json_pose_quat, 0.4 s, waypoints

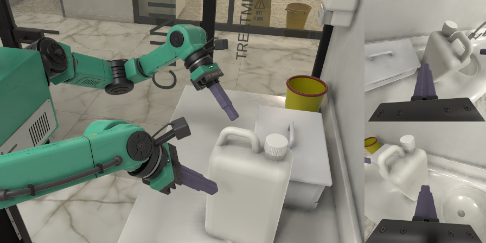R 534 -32 267, 65 37 -67, 38 -92 -14, 0. L 549 217 264, 65 -45 -62, -36 -89 28, 0. Camera 585 -489 760, -18 78 -60, 97 22 0
{"right": {"position": [0.534, -0.032, 0.267], "rotation": [0.142, -0.901, -0.148, -0.383], "gripper": 0.000}, "left": {"position": [0.549, 0.217, 0.264], "rotation": [0.204, 0.892, -0.110, 0.388], "gripper": 0.000}}

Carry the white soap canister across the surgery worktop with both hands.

{"right": {"position": [0.560, -0.012, 0.239], "rotation": [0.175, -0.905, -0.041, -0.384]}, "left": {"position": [0.577, 0.190, 0.238], "rotation": [0.207, 0.899, -0.120, 0.367]}}
